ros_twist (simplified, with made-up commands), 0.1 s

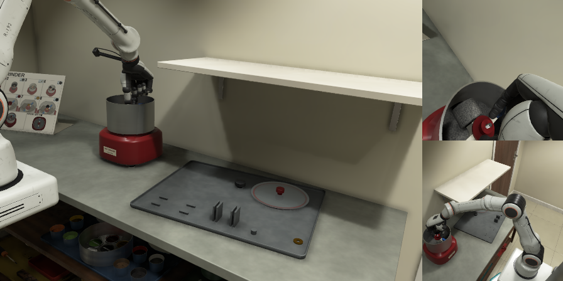R 715 169 1024, -3 1 -100, 90 43 -2, 20, tips 21 37 177, 22 96 178, 9 61 105, -14 58 91, -31 56 83. Base. Camera -279 -826 1355, 81 49 -32, 54 -84 5

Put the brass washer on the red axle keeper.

twist: {linear: {x: -0.002, y: 0.001, z: 0.155}, angular: {x: 0.00, y: 0.00, z: 0.00}}
gripper: {position: 0.020}
thumb: {thumb_x: 0.000, thumb_y: 0.000, thumb_z: 0.000}
index: {index_x: 0.000, index_y: 0.000, index_z: 0.000}
middle: {middle_x: 0.000, middle_y: 0.000, middle_z: 0.000}
ring: {ring_x: 0.000, ring_y: -0.006, ring_z: 0.010}
little: {little_x: 0.000, little_y: 0.000, little_z: 0.000}
cmd_vel: {linear: {x: 0.000, y: 0.000}, angular: {z: 0.00}}
